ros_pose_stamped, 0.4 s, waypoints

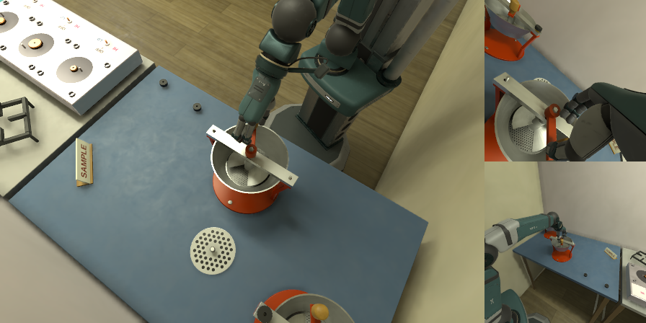R 578 188 216, 0 0 -100, 95 31 0, 44, tips 15 17 124, 21 76 125, 4 76 125. Camera 799 433 741, -26 -34 -90, -83 56 3
pose: {position: {x: 0.5777, y: 0.1878, z: 0.2165}, orientation: {x: -0.588, y: -0.809, z: 0.000, w: 0.003}}
gripper: {position: 0.0437}
thumb: {thumb_x: 0.0151, thumb_y: 0.0173, thumb_z: 0.1241}
index: {index_x: 0.0211, index_y: 0.0760, index_z: 0.1252}
middle: {middle_x: 0.0040, middle_y: 0.0761, middle_z: 0.1254}

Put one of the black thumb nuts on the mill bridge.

pose: {position: {x: 0.5583, y: 0.1394, z: 0.2171}, orientation: {x: -0.617, y: -0.787, z: -0.001, w: 0.002}}
thumb: {thumb_x: 0.0149, thumb_y: 0.0171, thumb_z: 0.1241}
index: {index_x: 0.0211, index_y: 0.0760, index_z: 0.1251}
middle: {middle_x: 0.0040, middle_y: 0.0762, middle_z: 0.1253}
